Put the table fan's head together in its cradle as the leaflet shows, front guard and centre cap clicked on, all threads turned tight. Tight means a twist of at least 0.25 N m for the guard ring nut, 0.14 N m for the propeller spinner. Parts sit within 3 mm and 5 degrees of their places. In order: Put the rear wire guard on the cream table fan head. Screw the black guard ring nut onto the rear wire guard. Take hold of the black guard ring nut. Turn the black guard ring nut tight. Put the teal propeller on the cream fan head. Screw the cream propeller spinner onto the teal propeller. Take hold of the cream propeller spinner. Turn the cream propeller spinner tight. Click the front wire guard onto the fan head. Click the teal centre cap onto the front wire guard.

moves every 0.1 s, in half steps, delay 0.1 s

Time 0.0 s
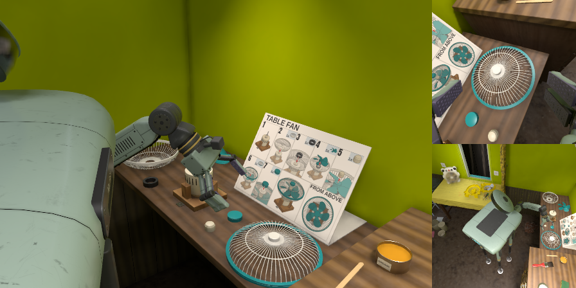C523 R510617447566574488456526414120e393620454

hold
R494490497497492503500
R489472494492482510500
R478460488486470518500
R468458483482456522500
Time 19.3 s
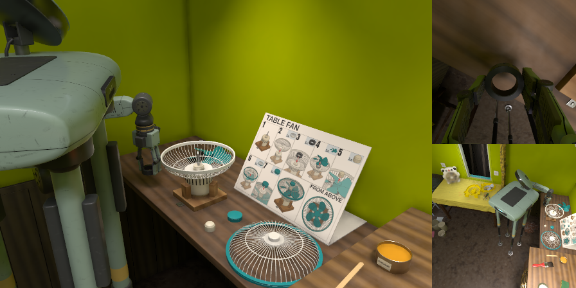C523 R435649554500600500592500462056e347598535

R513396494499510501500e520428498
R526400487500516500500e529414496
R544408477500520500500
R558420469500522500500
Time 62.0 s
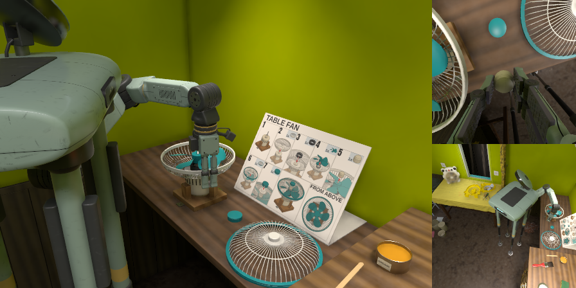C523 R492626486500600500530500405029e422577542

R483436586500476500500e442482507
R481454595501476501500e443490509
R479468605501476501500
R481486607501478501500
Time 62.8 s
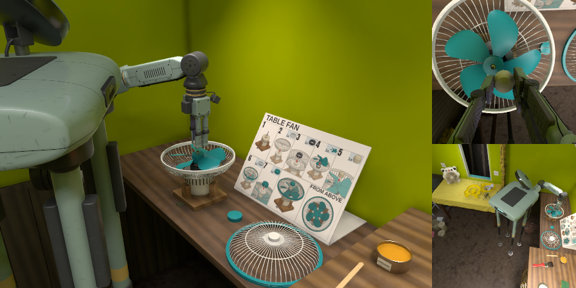C523 R484614525500600499558499418029e399575545

R496528520501498501500
hold
hold
hold
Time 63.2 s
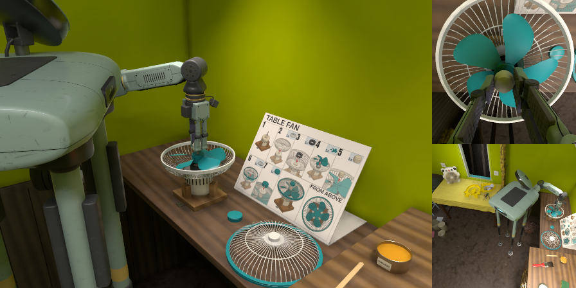C523 R483618529500600500559500419029e397578546

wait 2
R501504499
R503508497
R501512499
R500512500
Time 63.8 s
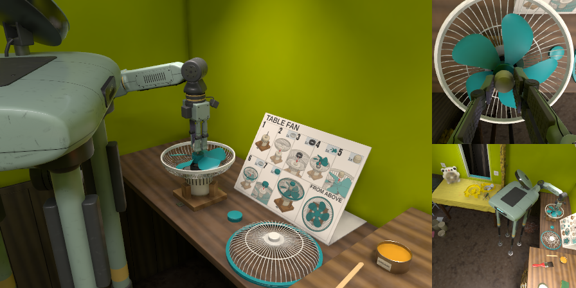C523 R483619529500600500559500419029e397578546

R500510500
R500510500
R500510500
R500500500
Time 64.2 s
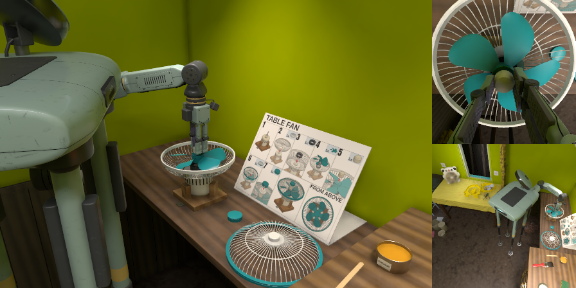C523 R483621529500600500559500419029e397579546

hold
hold
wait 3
R500500500500522500500
R499502501500548500500
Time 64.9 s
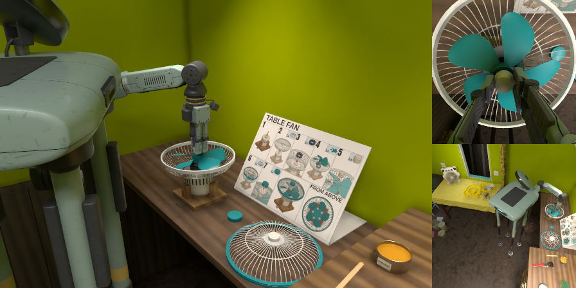C523 R483621529500600500559500419029e397579546

R499502501500576500500e497498500
R499502501500600500500
R499502501500612500500e499496499
R499502501500616500500e497500500
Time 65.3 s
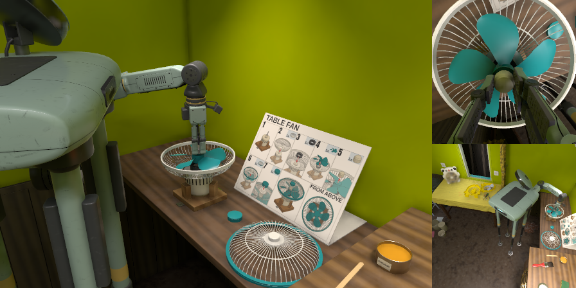C523 R483621529500600500511500401029e397580547

R499502501500612500500e497500500
R499502501500614500500e497500500
R499502501500614500500e497498500
R499502501500616500500e497498500
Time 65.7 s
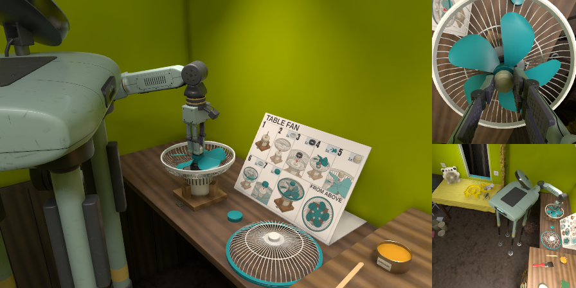C523 R483621529500600500432500426029e397580546

R497502500500616500500e499506501
R497502500500614500500e497500500
R497502500500616500500
R497502500500614500500e497498500
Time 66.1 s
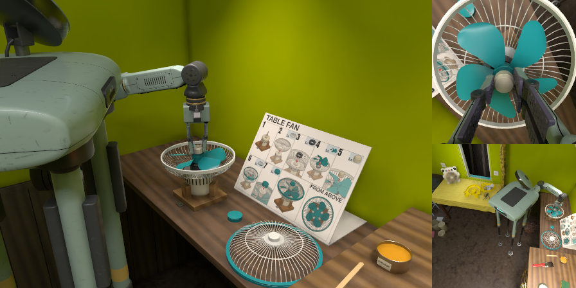C523 R483621529500600500400500503029e397580546

R497502500500614500500e497500500
R497502500500614500500e497500500
R497502500500616500500e497500500
R497502500500612500500
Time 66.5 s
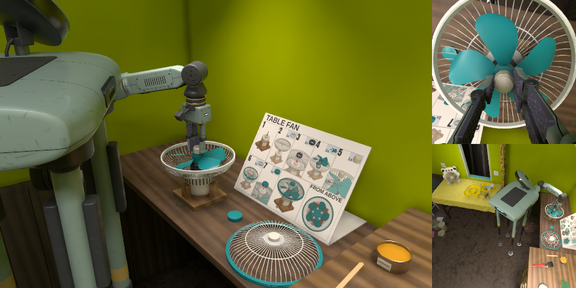C523 R483621529500600500436500577029e397580547

R497502500500596500500
R497502500499574501500
R497502500499542501500
hold
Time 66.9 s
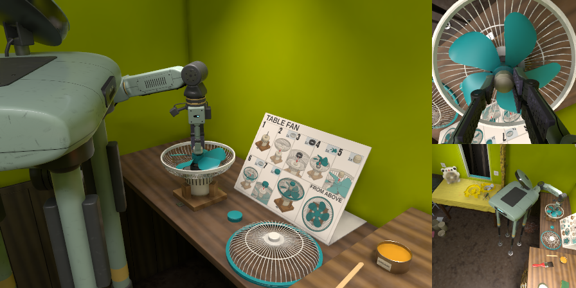C523 R483621529500600500500500600029e398584548

R497502500500502500500
hold
hold
R496502501499498501512
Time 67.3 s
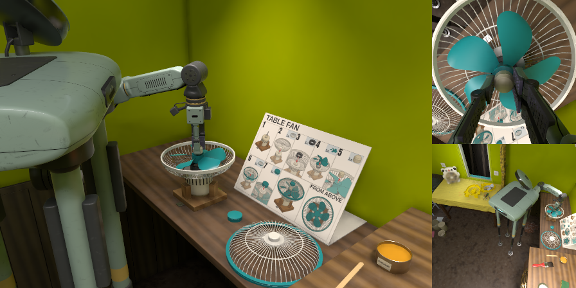C523 R483621529500600500507500600029e398584548

R496502501499494501500
R496502501499476501500
R499502501500454500500
R500500500500426500500
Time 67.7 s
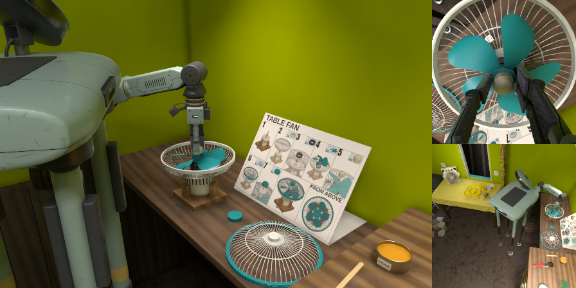C523 R483622529500600500495500600041e398584548

R500500500500402500500
R500498500500390500500
R500500500500388500500
R500500500500388500500e490454482
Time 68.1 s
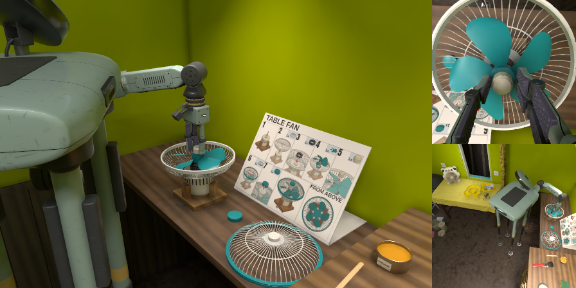C523 R483622529500600500431500572041e396578546

R500500500500388500500e491460484
R500498500500388500500e497486494
R500500500500390500500e500498500
R500500500500388500500e501504501
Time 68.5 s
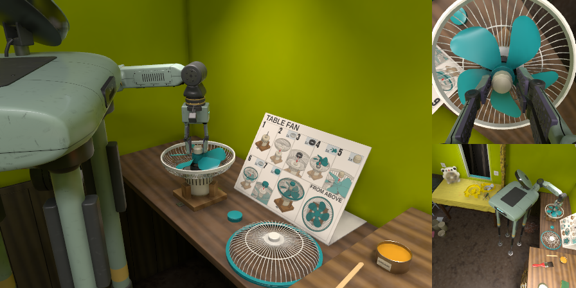C523 R483622529500600500400500497041e394571543

R500500500500390500500e499498499
R500500500500388500500e500502500
R500500500500390500500e500498500
R500500500500388500500e501504501
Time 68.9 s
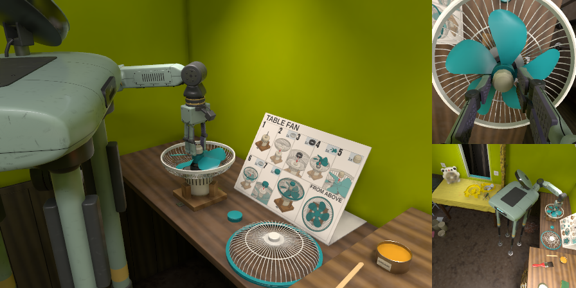C523 R483622529500600499434499425041e394571543

R500500500501388501500e501498499
R500500500500390500500e503502500
R500500500500388500500e501508504
R500500500500388500500e501504501
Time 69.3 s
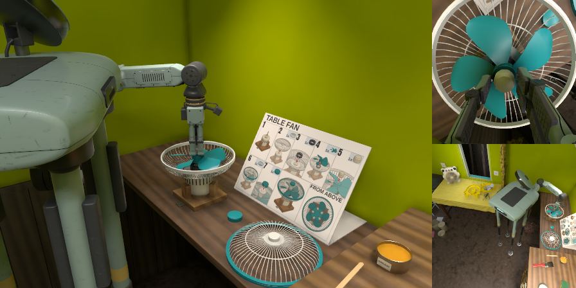C523 R483622529500600500511500401041e394571543

R500500500501390501500e499490496
R500500500501390501500e499496499
R500500500500388500500e501508504
R500500500500388500500e500506503
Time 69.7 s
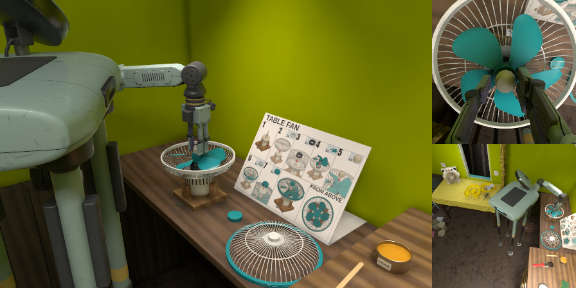C523 R483622529500600500580500440041e394571543

R500500500500388500500e503502500
R500500500500390500500e501498499
R500500500500390500500e500502500
R500500500500388500500e501498499
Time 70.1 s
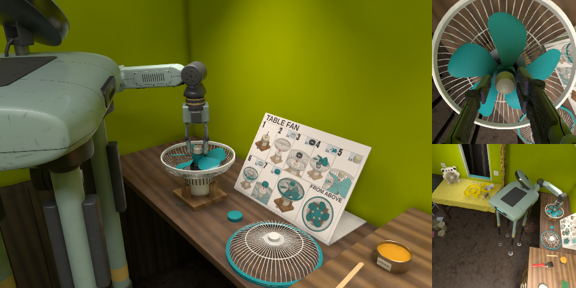C523 R483622529500600500598500517041e394572544

R500500500500390500500
R500500500499406501500
R500500500500426500500e498474489
R500500500500458500500
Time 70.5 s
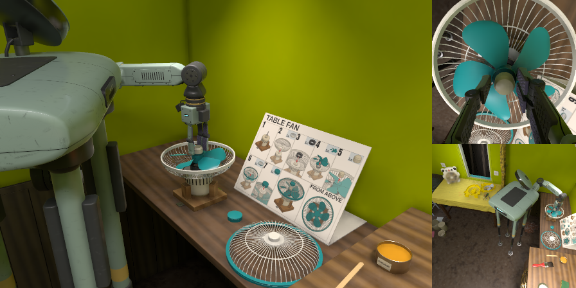C523 R483622529500600499561501579041e394568542

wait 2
R500500500500500500500
hold
R500500500500500500460
hold
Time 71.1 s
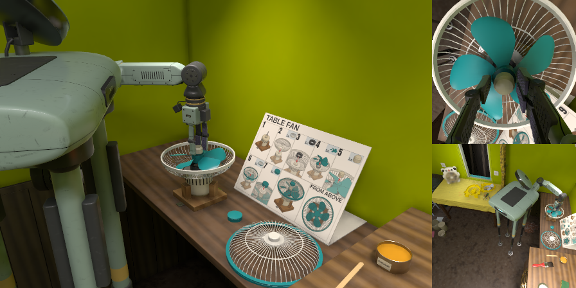C523 R483622529500600500551500586041e393567541

R501500499501502501500
hold
R501498499500504500500
R501500499499522499500
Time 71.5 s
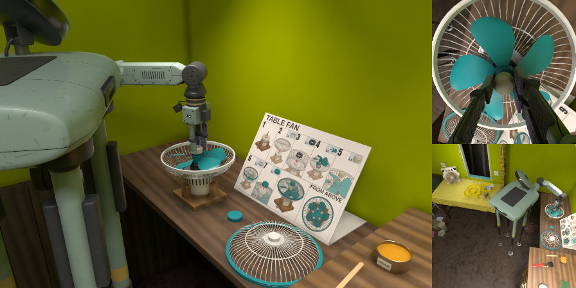C523 R483622529499600500551500586030e394566541

R500500500500546497500
R500498500501578499500
R501500499500604500500e510542518
R501500499500616500500
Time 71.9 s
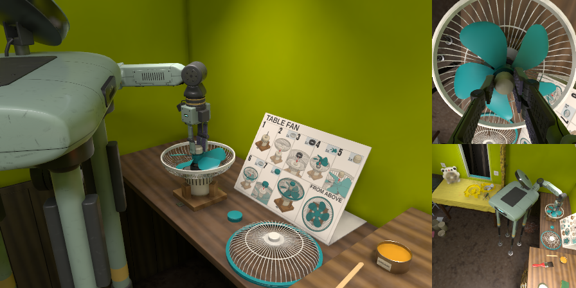C523 R483622529500600500577500564029e394570543

R500500500500620500500
R499500499500620500500
R499500499500620500500e503518506
R499500499499618499500
